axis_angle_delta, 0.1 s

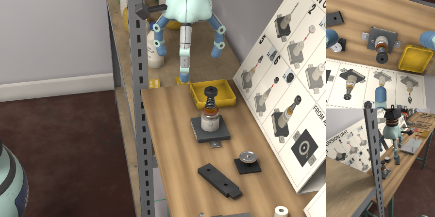R 405 -60 195, -1 0 -100, 27 96 0, 107, tips 0 -64 147, 52 30 147, -52 30 147. Camera 222 -965 703, 12 82 -56, 99 -16 -3

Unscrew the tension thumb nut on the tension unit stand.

position: 2.9 1.6 -1.5; rotation: 0.05 -0.09 -0.99 7.0; gripper: 8.9; thumb: 0.0 0.7 0.0; index: -1.0 -0.6 0.0; middle: 1.0 -0.6 0.0
